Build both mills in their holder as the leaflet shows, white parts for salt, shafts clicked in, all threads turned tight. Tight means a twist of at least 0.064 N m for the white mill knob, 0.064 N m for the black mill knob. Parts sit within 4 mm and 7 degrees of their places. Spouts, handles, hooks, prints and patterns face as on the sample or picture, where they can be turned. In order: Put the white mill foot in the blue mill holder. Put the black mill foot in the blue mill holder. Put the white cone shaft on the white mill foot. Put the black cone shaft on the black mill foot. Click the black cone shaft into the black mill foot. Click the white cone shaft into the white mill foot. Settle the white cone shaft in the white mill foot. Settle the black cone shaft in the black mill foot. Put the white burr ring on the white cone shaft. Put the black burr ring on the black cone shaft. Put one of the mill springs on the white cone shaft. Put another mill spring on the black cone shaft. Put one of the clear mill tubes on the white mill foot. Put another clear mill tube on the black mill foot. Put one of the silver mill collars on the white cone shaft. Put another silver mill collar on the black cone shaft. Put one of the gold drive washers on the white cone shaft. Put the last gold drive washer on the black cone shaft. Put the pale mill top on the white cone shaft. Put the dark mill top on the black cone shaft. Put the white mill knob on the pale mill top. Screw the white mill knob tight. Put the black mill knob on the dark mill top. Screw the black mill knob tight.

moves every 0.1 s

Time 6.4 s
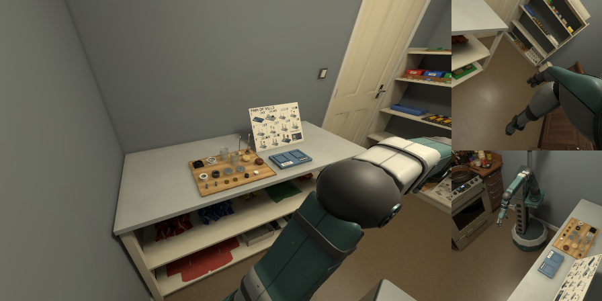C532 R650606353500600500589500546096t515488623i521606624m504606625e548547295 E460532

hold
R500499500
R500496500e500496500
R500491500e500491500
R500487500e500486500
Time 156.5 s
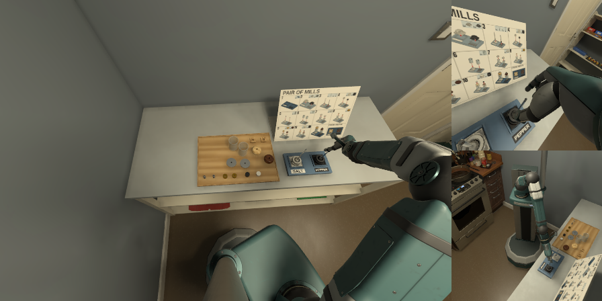C562 R622672349480594528582500557035t515512625i515582626m506544574e582558266 E562562

R451492493500493500500
R445498492499491500500
R444499492499491500500
R443501492500491501500
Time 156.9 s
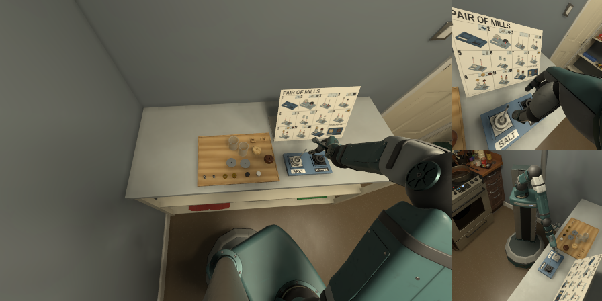C562 R599671345477594525574500567035t515512625i515582626m506544574e573551264 E562562

R443503492500491501500
R444508493500490500500
R444512493500490500500
R444515493500490501500
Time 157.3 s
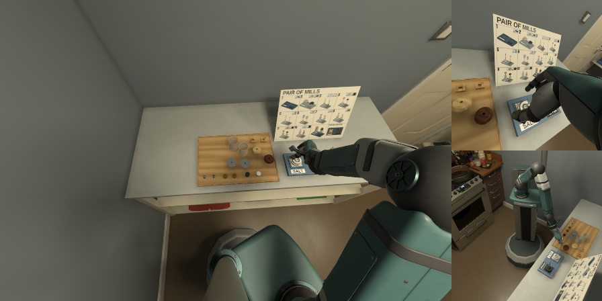C562 R577674341474594522564500577035t515512625i515582626m506544574e564549264 E562562

R445516492500489501500
R446516492500489500500
R445516493500489500500
R445517493499488501500
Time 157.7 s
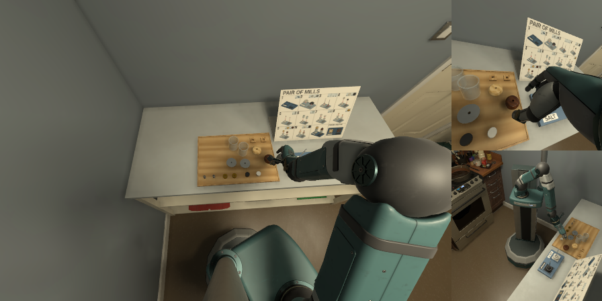C562 R555681337471594517551500586035t515512625i515582626m506544574e556551268 E562562

R445516492500488500500
R445516491500488500500
R445516492500488501500
R445517492500488501500
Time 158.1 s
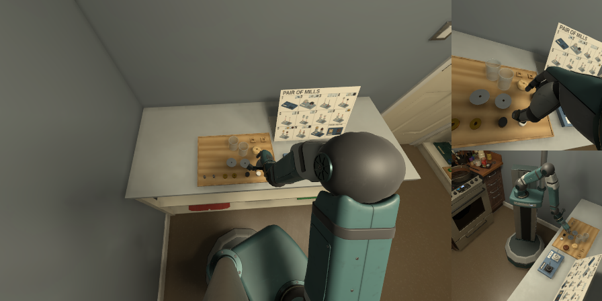C562 R532688333468594512535500594035t515512625i515582626m506544574e545555273 E562562

R445517492500488501500
R445516492500487500500
R445516492500487500500
R445516491500488501500
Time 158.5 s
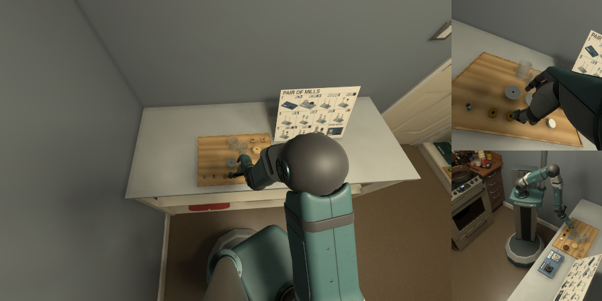C562 R510695329467594506518500598035t515512625i515582626m506544574e533561276 E562562

R446516491500488501500
R451514492500489500500
R459512493500491500500
R472508495500494501500
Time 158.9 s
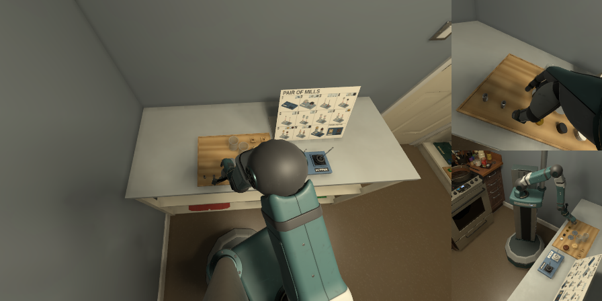C562 R492701326467594501503501600035t515512625i515582626m506544574e521567277 E562562

R483505496500497501500
R492501498
hold
hold
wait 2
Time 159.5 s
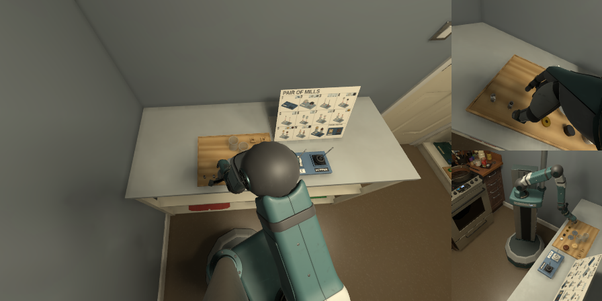C562 R489702325466594500502500600035t515512625i515582626m506544574e518568277 E562562

R499501500t500511500i500488500
R497503500500499500500t500512500
R494506500t500511500i500487500
R492508499500498500500t500503500
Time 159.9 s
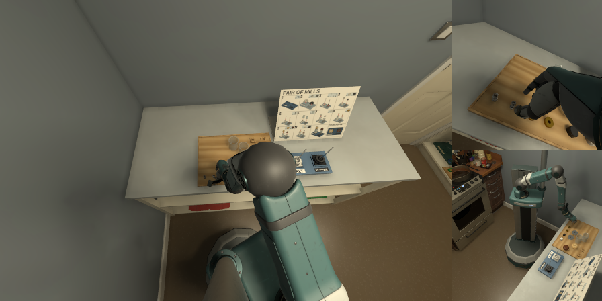C562 R487704325466594500500501600018t515523625i515570626m506544574e517569277 E562562

R491510499500498500500t500503500
R491512499500498500500t500504500
R494513499t500504499i501495499
R496513500t500503500i500499500
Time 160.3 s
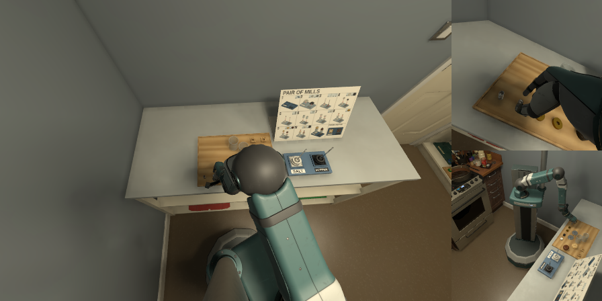C562 R484709325466594499498501600013t515527624i516565626m506544574e515574278 E562562

R498512500t500501500
R500510500
R500508500
R500506500
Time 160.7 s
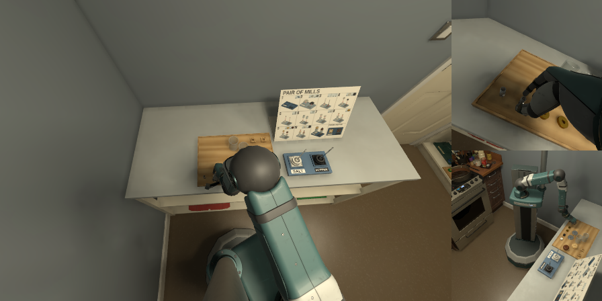C562 R483713325466594499498501600013t515527625i515566626m506544574e514578280 E562562

R500504499
R501503500
R501501500
hold
hold
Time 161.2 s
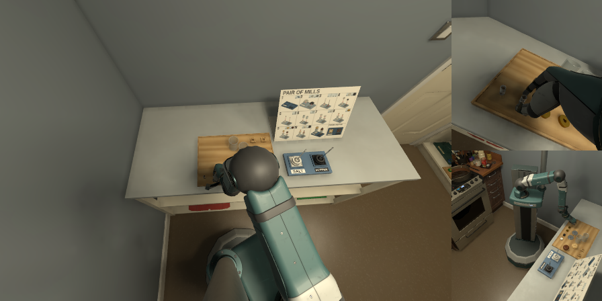C562 R484714325466594499498501600013t515527625i515566626m506544574e513579281 E562562

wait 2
Rt500505500i501493500
hold
Rt500505500i501493500
Rt499505500i500493500
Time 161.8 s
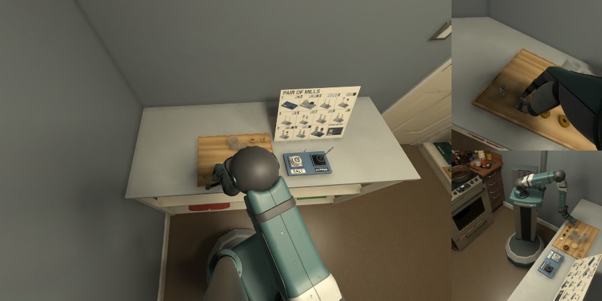C562 R484714325466594499498501600005t516532625i516560626m506544574e513579281 E562562

Rt499505500i500493500
Rt500501499i500495499
Rt501504498i501494497m500500499
Rt501507497i501492496m501500497
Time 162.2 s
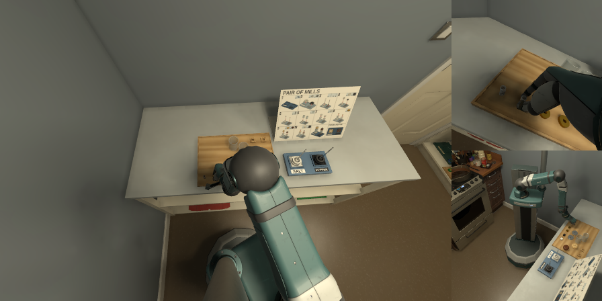C562 R484714325466594499498501600003t515532624i516557626m506544574e513579281 E562562

hold
Rt501508499i501492498m500500497
Rm500500497
R501499500t501505499i501494498m500500497
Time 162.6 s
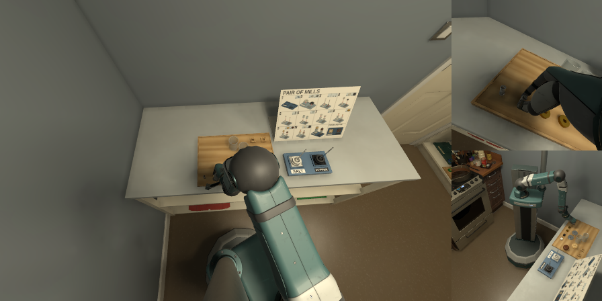C562 R484714325466594499498501600002t515534624i516557626m506544570e513579281 E562562

R501493500t501504499i501494498m500500497
R502485500
R512478501500502500500i501495499
R525474504500505500500
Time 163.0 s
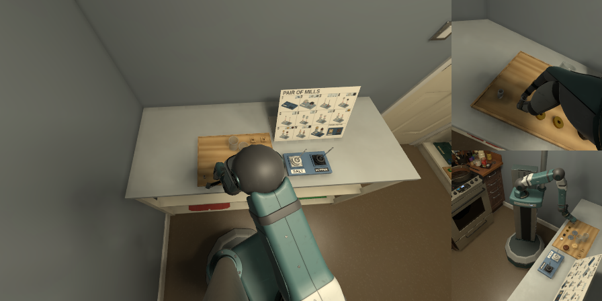C562 R486708325466594499499500600002t515533625i516557626m506544568e516574279 E562562

R538475507500508500500
R547479508500510500500
R551481509500512500500
R552481509500512500500
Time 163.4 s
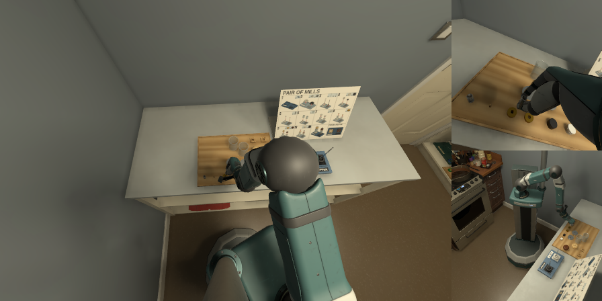C562 R504699329466594504513500599002t515533625i516557626m506544567e527565278 E562562

R553481509500512500500t502506498i501494498
R553482509500512500500t502507498i501493498
R553482509500512499500m500500499
R553482509500512499500t501508498i501492497m500501498
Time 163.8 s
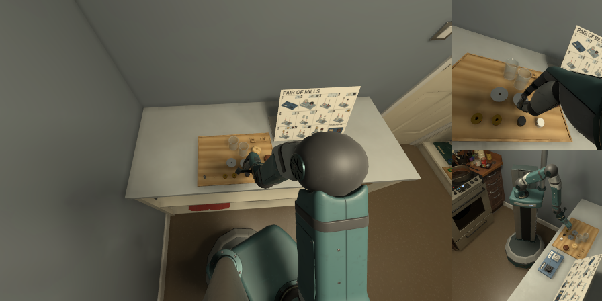C562 R525691333467594510530500595002t515533624i516557626m506544567e540558275 E562562

R553481510500512499500t501507498i501493497
R553481509500512500500i501492497
R554481509500512500500i501493498m500500499
R554482509500511499500
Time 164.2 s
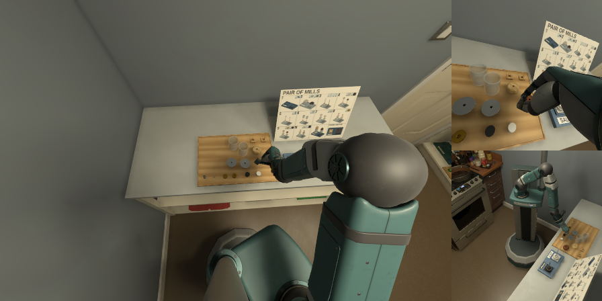C562 R546683338469594516547501589002t515533624i516556626m506545566e551553271 E562562

R554482509500511499500
R553482508500511500500
R553481508500510500500t501506499i501494498
R553481509500510499500t501505499
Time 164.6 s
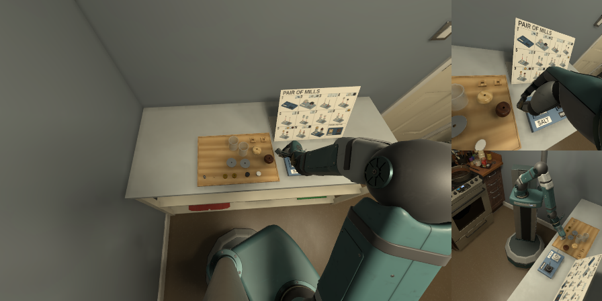C562 R568676342472594520560500580002t515534624i516557626m506545565e560549266 E562562

R553481508500510499500i500495498m500499501
R552482508500509500500m500499502
R546484507500508500500
R538487505500506500500i501495499m500500502
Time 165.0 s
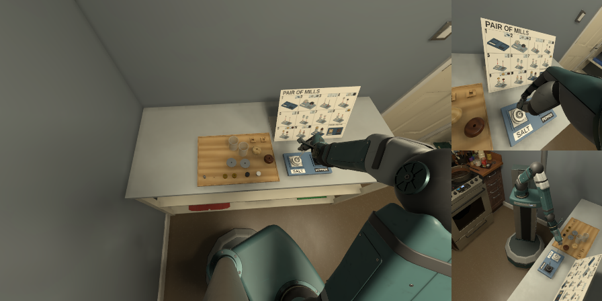C562 R588668346475594523570501572002t515533625i516557626m506544567e566548263 E562562

R526491503500504499500
R515495501
R506498500500501500500
hold
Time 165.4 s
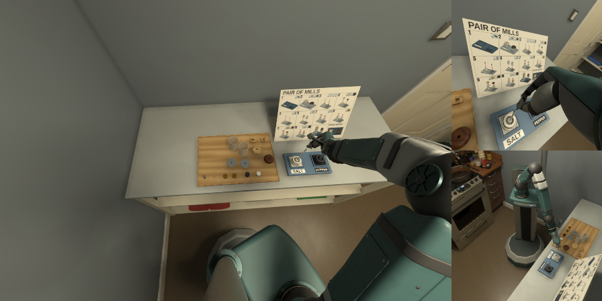C562 R595666347476594524573500569002t515533625i516557626m506544568e569548262 E562562

R501500500
hold
hold
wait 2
R500507500
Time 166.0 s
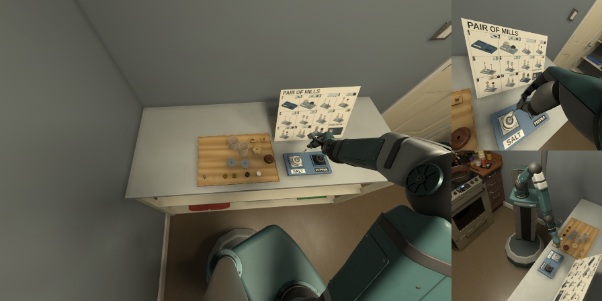C562 R596666348476594525573500569002t515533625i516557626m506544568e569548262 E562562

R501514500
R501518500
R501517500
R500513499
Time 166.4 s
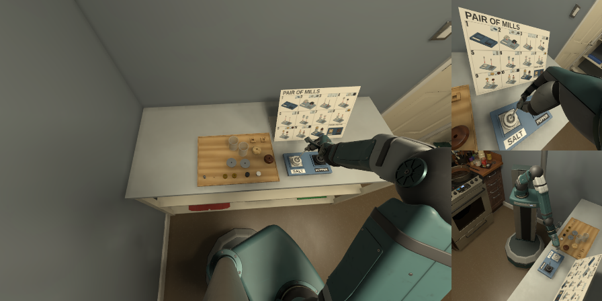C562 R596673347476594524573501569002t515533625i516557626m506544568e570552265 E562562

R500508499
hold
R500501500
hold
hold
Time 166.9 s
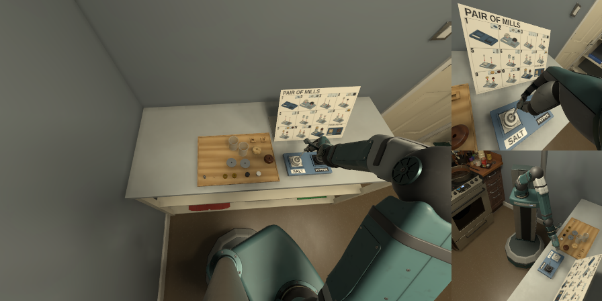C562 R596674348476594524573500569002t515533625i516557626m506544568e571553267 E562562

R500506500
R500514500
R501523500
R501529500
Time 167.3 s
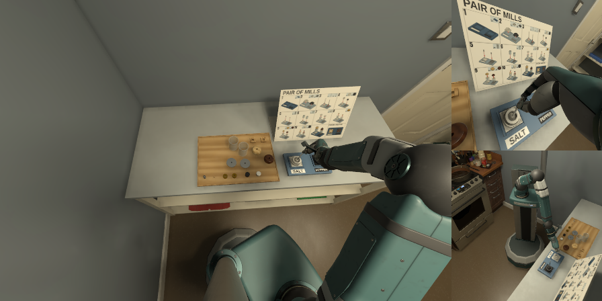C562 R596681348476594524573501569002t515533625i516557626m506544568e572556270 E562562

R500532499
R500532499
R500532500
R501531500
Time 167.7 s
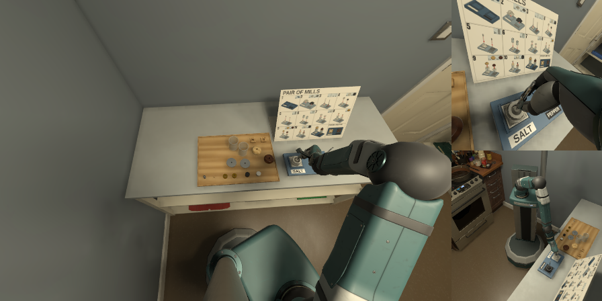C562 R596695348476594524573501569002t515533625i516557626m506544568e575566276 E562562

R500525500
R500518499
R500512499
R501508499
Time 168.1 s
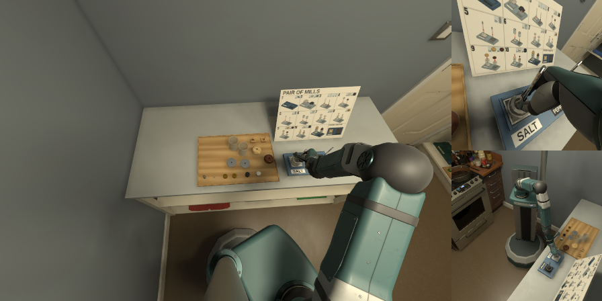C562 R596702347476594524573500569002t515533625i516557626m506544568e576573280 E562562

R501504500
hold
hold
Rt501504499i500496499
Rt500501500i500499500
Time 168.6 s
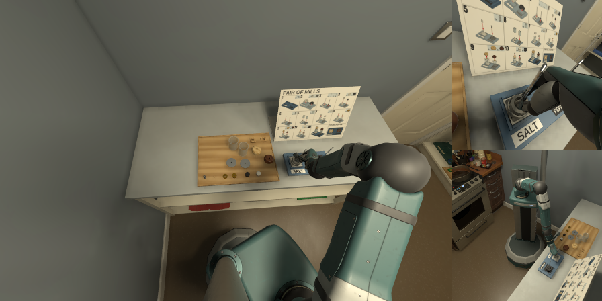C562 R596703348476594524573500569002t515533625i516557626m506544568e577574280 E562562

Rt500499500i500501500
Rt500497500i500503500
Rt500495500i500505500
Rt500491500i499511499m500500502
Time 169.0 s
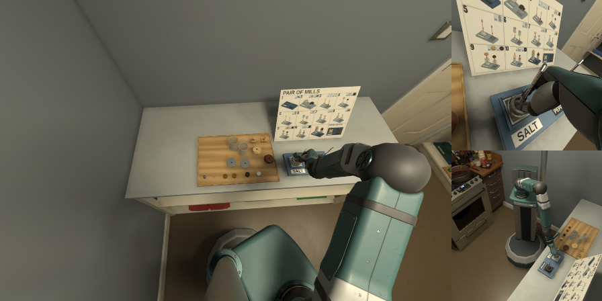C562 R596703347476594524573500569006t515531625i516560626m506544568e577574280 E562562

Rt500496500i499508499
Ri499505499m500500502
Rm500500502
Rt500501500i500499500m500500502
R500498500m500500502
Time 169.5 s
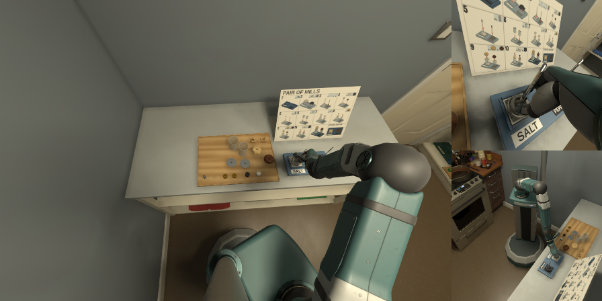C562 R596703347476594524573500569014t515526625i515567625m506544571e577574280 E562562

R500493500m500500502
R500485500m500500502
R500474499m500500502
R500465499
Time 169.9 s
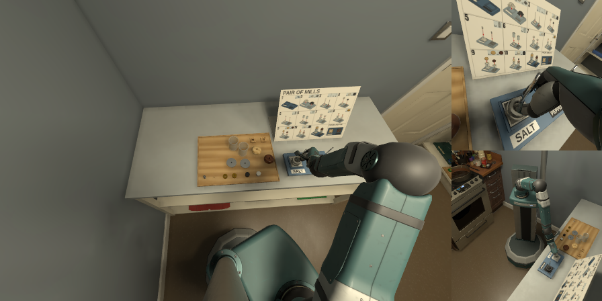C562 R596697347476594524573500569013t515527625i515566625m507544573e575569278 E562562

R500460500
R500460500
R499459500500500500500
R496462499
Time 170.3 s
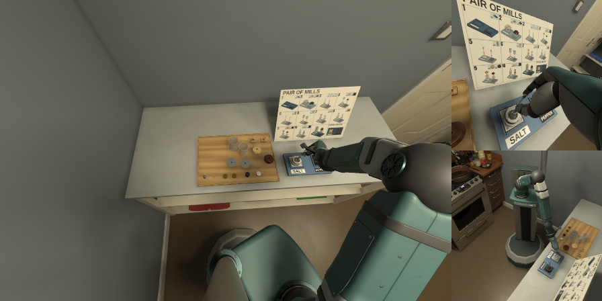C562 R596680347477594525573500569013t515527625i515566625m507544574e572557270 E562562

R480475497500497500500
R463491495500493500500
R452504494500491500500
R448511492500491500500
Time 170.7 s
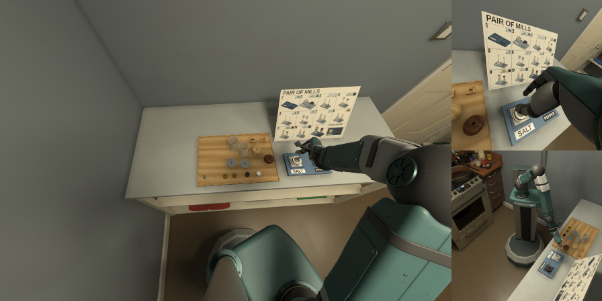C562 R583674345475594523567500574013t515527625i515566625m507544574e566551266 E562562

R447513491500490500500
R446513492500489500500
R445514492500489500500
R445514492500489501500
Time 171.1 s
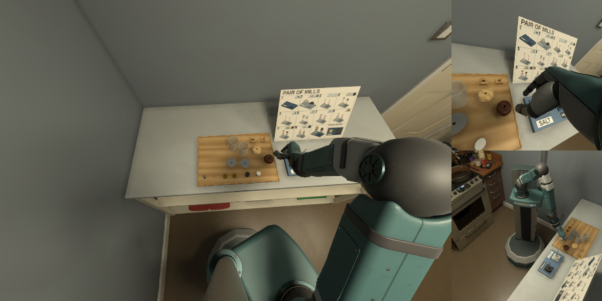C562 R562680341472594519555499584013t515527625i515566625m507544574e557552269 E562562

R445514492500489501500
R445513492500488501500
R444513491500488500500
R445514491500488500500
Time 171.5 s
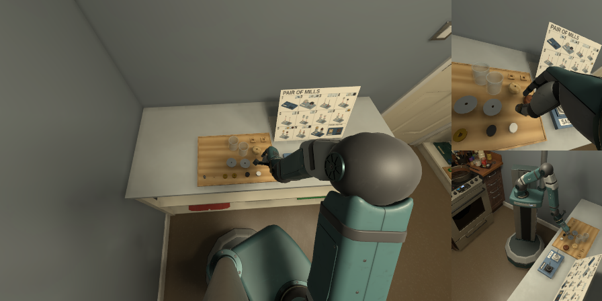C562 R539686337469594514540500591013t515527625i515566625m507544574e547554273 E562562

R445514492500488501500
R445513492500488501500
R445513492500488500500
R445513491500488500500
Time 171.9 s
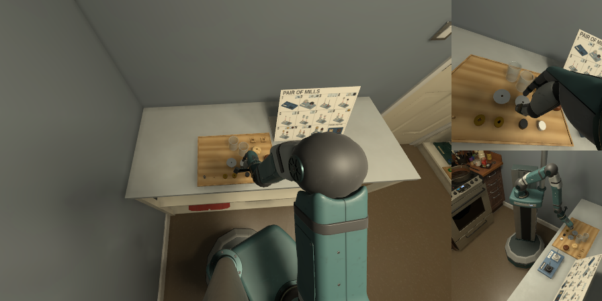C562 R517692333467594508524500597013t515527625i515566625m507544574e536559275 E562562

R445513490500488500500
R445513490500488500500
R445513491500488501500
R446513491500489501500
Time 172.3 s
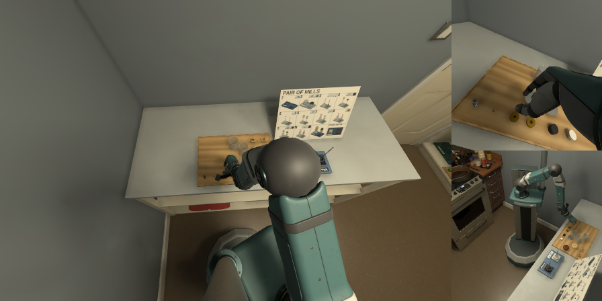C562 R495697329466594502506500600013t515527625i515566625m507544574e523564276 E562562

R451512491500490500500
R460510493500492500500
R472506495500495500500
R484503497500497501500
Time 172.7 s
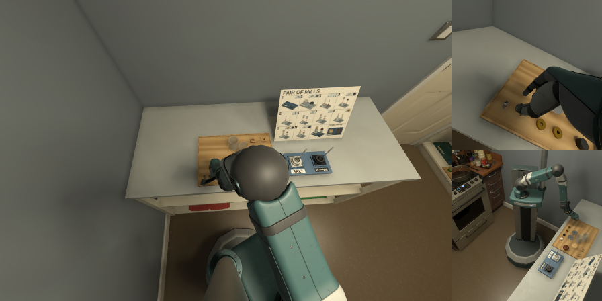C562 R478702326466594498494500600013t515527625i515566625m507544574e514569275 E562562

R493501498
R497500499
hold
hold
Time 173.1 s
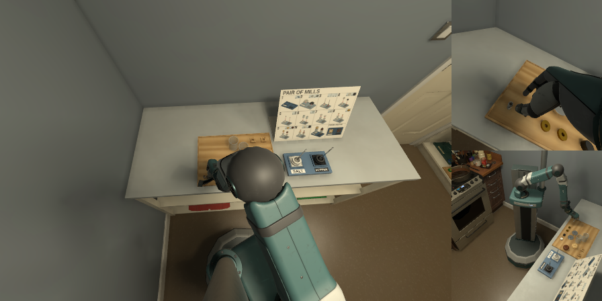C562 R476702325466594498493500600013t515527625i515566625m507544574e512570275 E562562

hold
R496504499500499500500
R492508498500498500500
R488515497500497500500
R487520496500497500500
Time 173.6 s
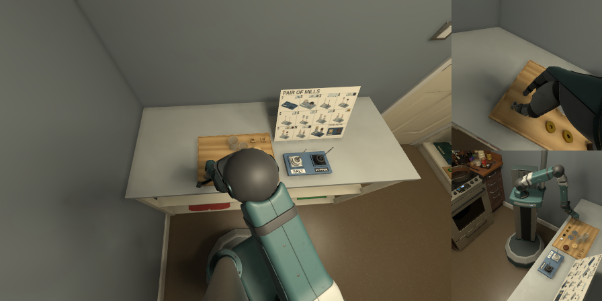C562 R473705324466594497491500600013t515527625i515566625m507544574e510573275 E562562

R491521498
R497518499
R500513500
R500508499
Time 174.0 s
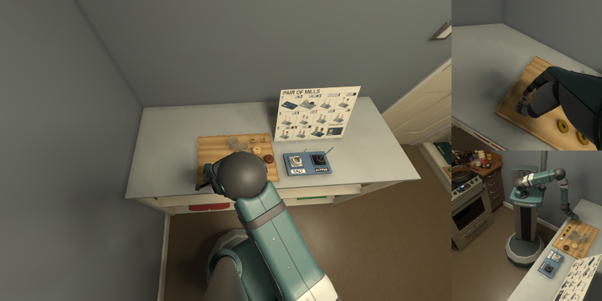C562 R471713324466594496489500599013t515527625i515566625m507544574e507580278 E562562

hold
R500501500
hold
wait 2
R501500499t500506500i500495500
